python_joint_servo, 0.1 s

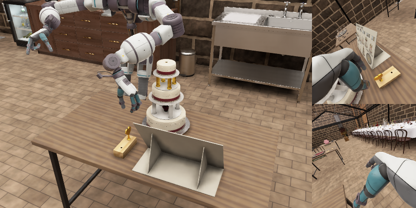R joints 50 77 -46 131 29 -58 125, 638 -313 1143, 51 52 -69, 72 -70 0, 85, tips 21 -14 152, 21 129 153, 8 54 93. L joints 97 45 -102 76 59 -90 120, 802 442 988, 2 -4 -100, -10 -99 4, 40, tips 21 -28 153, 29 -88 155, 6 -89 154. Torso joints 551. Base. Camera 1876 1123 1750, -78 -37 -51, -43 90 -1
right.servo_j([0.867, 1.349, -0.811, 2.290, 0.508, -1.018, 2.173])
right.gripper.move(0.085)
right.move_thumb(0.021, -0.014, 0.152)
right.move_index(0.021, 0.129, 0.153)
right.move_middle(0.008, 0.054, 0.093)
left.servo_j([1.688, 0.783, -1.781, 1.318, 1.033, -1.576, 2.094])
left.gripper.move(0.040)
left.move_thumb(0.021, -0.028, 0.153)
left.move_index(0.029, -0.088, 0.155)
left.move_middle(0.006, -0.089, 0.154)
torso.move(0.551)
base.move(0.000, 0.000, 0.000)

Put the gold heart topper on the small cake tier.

right.servo_j([0.869, 1.351, -0.808, 2.294, 0.509, -1.018, 2.174])
right.move_thumb(0.022, -0.014, 0.152)
right.move_index(0.021, 0.130, 0.153)
left.servo_j([1.633, 0.711, -1.798, 1.191, 1.026, -1.579, 2.142])
torso.move(0.550)
